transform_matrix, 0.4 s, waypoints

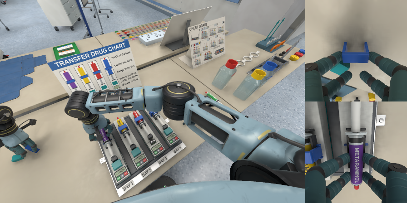R 392 154 87, -1 0 -100, -33 94 0, 15, tips 19 -15 130, 19 16 130, -19 16 131, -19 -15 131. L 413 515 40, -26 16 -95, -54 -84 1, 37, tips 19 26 131, 19 -28 131, -19 -15 129, -19 14 129. Base. Camera 126 -15 611, 59 -15 -79, -24 -97 0
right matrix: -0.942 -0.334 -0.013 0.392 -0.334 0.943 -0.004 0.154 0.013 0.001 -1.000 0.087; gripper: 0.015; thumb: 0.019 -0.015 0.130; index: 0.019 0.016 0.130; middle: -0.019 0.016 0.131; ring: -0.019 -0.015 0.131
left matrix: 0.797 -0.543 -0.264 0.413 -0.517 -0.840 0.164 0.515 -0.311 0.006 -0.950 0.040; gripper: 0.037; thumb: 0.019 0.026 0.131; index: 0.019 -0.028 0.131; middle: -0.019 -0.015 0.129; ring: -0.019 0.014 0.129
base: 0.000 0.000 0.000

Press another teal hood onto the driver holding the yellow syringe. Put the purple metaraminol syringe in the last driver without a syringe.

right matrix: -0.942 -0.334 -0.001 0.392 -0.334 0.942 0.004 0.154 -0.001 0.004 -1.000 0.081; gripper: 0.000; thumb: 0.019 0.010 0.117; index: 0.018 -0.023 0.102; middle: -0.019 -0.023 0.105; ring: -0.020 0.024 0.104
left matrix: 0.805 -0.533 -0.260 0.413 -0.507 -0.846 0.164 0.515 -0.308 0.000 -0.952 0.040; gripper: 0.022; thumb: 0.019 0.016 0.129; index: 0.019 -0.015 0.128; ring: -0.019 0.015 0.129
base: 0.000 0.000 -0.001
